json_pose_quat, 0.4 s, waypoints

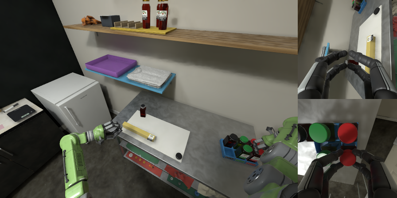R 412 -709 140, 2 6 -100, -31 -95 -6, 20, tips 19 -16 146, 18 20 146, -18 20 145, -18 -17 146. L 534 171 242, 47 -86 -22, -33 6 -94, 2, tips 19 10 144, 18 -8 143, -18 -8 143, -18 8 143. Base. Camera 118 -5 828, 76 -2 -65, -3 -100 0
{"right": {"position": [0.412, -0.709, 0.140], "rotation": [0.031, -0.987, 0.159, -0.003], "gripper": 0.020, "thumb": [0.019, -0.016, 0.146], "index": [0.018, 0.020, 0.146], "middle": [-0.018, 0.020, 0.145], "ring": [-0.018, -0.017, 0.146]}, "left": {"position": [0.534, 0.171, 0.242], "rotation": [0.072, -0.292, 0.725, -0.620], "gripper": 0.002, "thumb": [0.019, 0.010, 0.144], "index": [0.018, -0.008, 0.143], "middle": [-0.018, -0.008, 0.143], "ring": [-0.018, 0.008, 0.143]}, "base": [0.000, 0.000, 0.000]}

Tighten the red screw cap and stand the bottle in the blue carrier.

{"right": {"rotation": [0.030, -0.987, 0.159, -0.003], "gripper": 0.000, "thumb": [0.018, -0.009, 0.144], "index": [0.019, 0.011, 0.143], "middle": [-0.017, 0.010, 0.142], "ring": [-0.017, -0.008, 0.143]}, "left": {"position": [0.535, 0.171, 0.242], "gripper": 0.015, "thumb": [0.019, 0.016, 0.146], "index": [0.018, -0.015, 0.147], "middle": [-0.018, -0.015, 0.147], "ring": [-0.018, 0.015, 0.147]}}
